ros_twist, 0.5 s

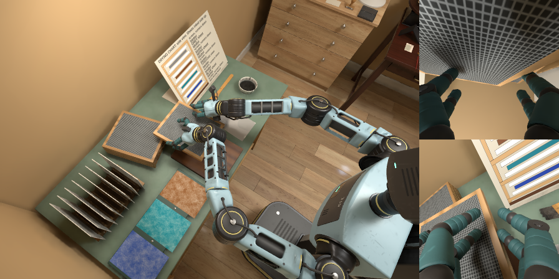R 753 -25 970, 78 14 -61, -14 -91 -38, 24, tips 18 -20 131, 19 20 131, -19 20 131, -19 -20 132. L 728 128 972, 73 14 -67, -30 94 -14, 90, tips 19 53 131, 19 -53 131, -19 -53 131, -19 53 131. Base. Camera 349 424 1853, 26 -37 -89, -77 -64 4

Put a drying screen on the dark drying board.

right_twist: {linear: {x: -0.001, y: 0.000, z: 0.000}, angular: {x: 0.00, y: 0.00, z: 0.00}}
right_gripper: {position: 0.024}
right_thumb: {thumb_x: 0.000, thumb_y: 0.000, thumb_z: 0.000}
right_index: {index_x: 0.000, index_y: 0.000, index_z: 0.000}
right_middle: {middle_x: 0.000, middle_y: 0.000, middle_z: 0.000}
right_ring: {ring_x: 0.000, ring_y: 0.002, ring_z: -0.002}
left_twist: {linear: {x: -0.001, y: 0.000, z: 0.000}, angular: {x: 0.00, y: 0.00, z: 0.00}}
left_gripper: {position: 0.075}
left_thumb: {thumb_x: 0.000, thumb_y: 0.000, thumb_z: 0.000}
left_index: {index_x: 0.000, index_y: 0.000, index_z: 0.000}
left_middle: {middle_x: 0.000, middle_y: 0.000, middle_z: 0.000}
left_ring: {ring_x: 0.000, ring_y: 0.000, ring_z: 0.000}
cmd_vel: {linear: {x: -0.043, y: 0.007}, angular: {z: -0.052}}
